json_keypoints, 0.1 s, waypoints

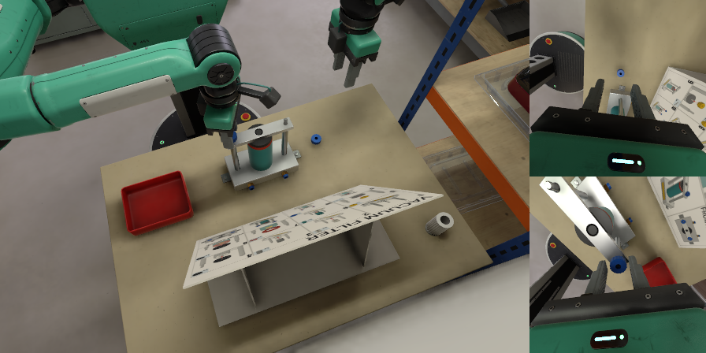R 492 46 177, 1 -1 -100, 89 -45 1, 35. L 453 319 214, 1 0 -100, 100 1 1, 44. Base. Camera 888 -3 745, -44 13 -89, 34 94 -3
{"right": {"points": [491.1, 46.2, 296.9, 467.1, 58.1, 176.6, 516.7, 33.1, 177.1]}, "left": {"points": [452.3, 319.2, 334.3, 485.0, 318.9, 214.5, 420.9, 318.4, 214.2]}, "base": [0.0, 0.0, 0.000]}

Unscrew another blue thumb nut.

{"right": {"points": [490.0, 46.4, 296.7, 473.6, 66.8, 176.3, 509.1, 24.1, 177.1]}, "left": {"points": [452.2, 319.2, 334.7, 484.9, 318.9, 214.9, 420.8, 318.3, 214.5]}, "base": [0.4, 0.0, 0.000]}
